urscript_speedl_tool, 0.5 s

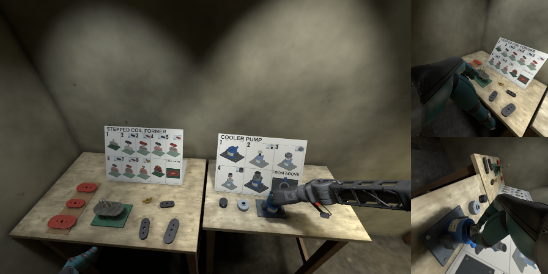R 308 712 455, -7 84 54, -99 0 -14, 8, tips 15 29 124, 16 59 126, 7 44 67, -10 42 59. L -215 468 127, 29 78 55, 86 4 -51, 96, tips 15 12 123, 21 -106 124, 4 -106 125, -13 -107 122. Base. Camera 798, 0 62 79, 100 0 0

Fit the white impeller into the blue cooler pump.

speedl(in_tool([0.007, 0.000, 0.011, 0.00, 0.00, 0.00]), a=5) # right
rq_move(255) # right
set_thumb([0.000, 0.005, -0.002]) # right
set_index([0.000, -0.005, -0.002]) # right
set_middle([0.000, 0.000, 0.000]) # right
set_ring([0.000, -0.002, 0.003]) # right
speedl(in_tool([0.000, 0.000, 0.000, 0.00, 0.00, 0.00]), a=5) # left
rq_move(0) # left
set_thumb([0.000, 0.000, 0.000]) # left
set_index([0.000, 0.000, 0.000]) # left
set_middle([0.000, 0.000, 0.000]) # left
set_ring([0.000, 0.000, 0.000]) # left
set_base([0.000, 0.000, 0.000])
